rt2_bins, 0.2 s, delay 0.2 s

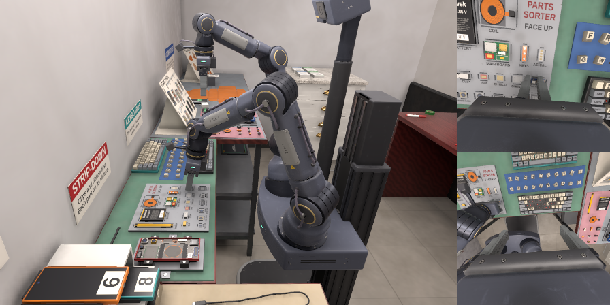R 395 -207 324, 0 0 -100, 0 -100 0, 110. L 442 -1 26, 19 0 -98, -1 -100 0, 14. Base. Camera 355 907 604, -5 -90 -44, -100 4 3

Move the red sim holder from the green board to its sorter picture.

0 128 128 128 128 128 128 0 131 136 131 128 129 128 209 128 128 128
